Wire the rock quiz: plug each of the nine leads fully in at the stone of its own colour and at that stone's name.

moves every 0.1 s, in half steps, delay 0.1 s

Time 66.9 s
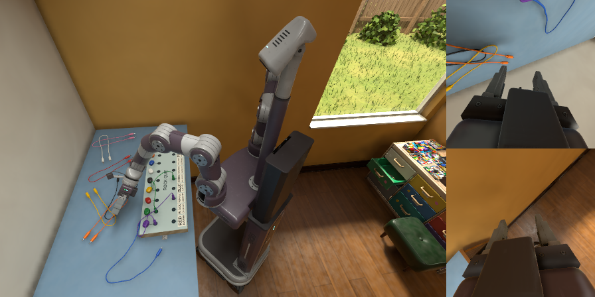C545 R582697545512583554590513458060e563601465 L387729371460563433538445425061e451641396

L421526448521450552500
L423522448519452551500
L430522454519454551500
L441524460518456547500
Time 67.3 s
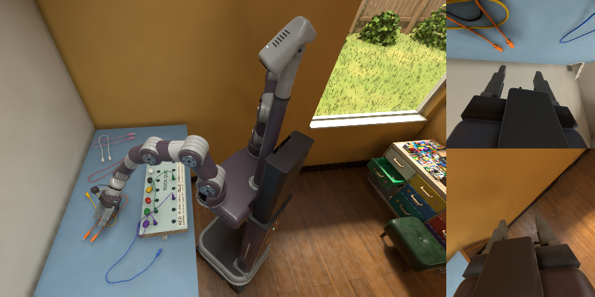C545 R582697545512583554590513458060e563601465 L373734362462559429573472438061e443651394

L461530473515468534500
L479534485507482522500
L493522494504492511500
hold
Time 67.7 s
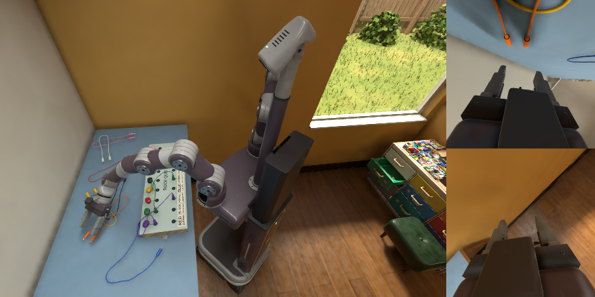C545 R582696545513583554590513458060e563601465 L363741356466557426590499457061e436664391

hold
L502500498
L502502498500500500467
L506520493500498500500
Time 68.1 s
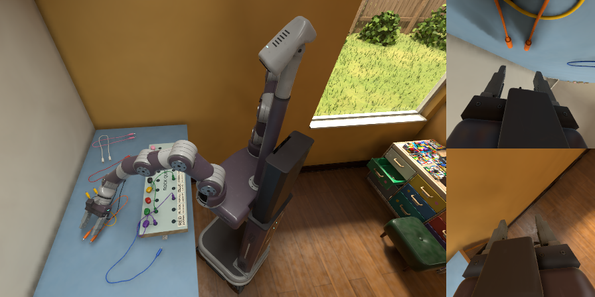C545 R582697545513583554590513458060e563601465 L363741356465558426590500457061e436664391

L510538490500494500500
L510550492500492500500
L507550495500492500500
L505538497
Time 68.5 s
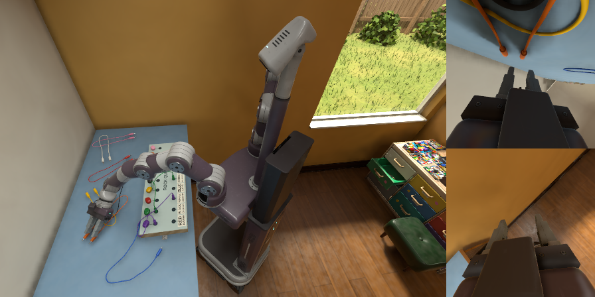C545 R582697545513583554590513458060e563601465 L365750354469558424592499461028e433672391

L504526499
L502516500
L502512500
L500508500
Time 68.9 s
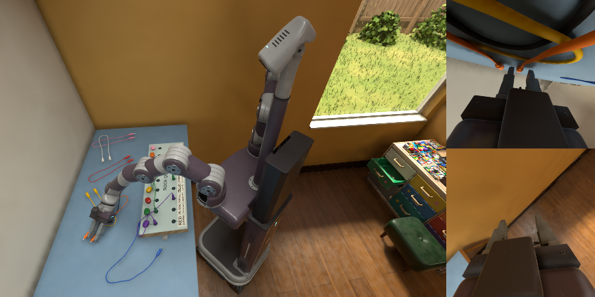C545 R582697545513583554590513458060e563601465 L365756354470557424593499463028e433676391

L500506498
L502506498
hold
hold
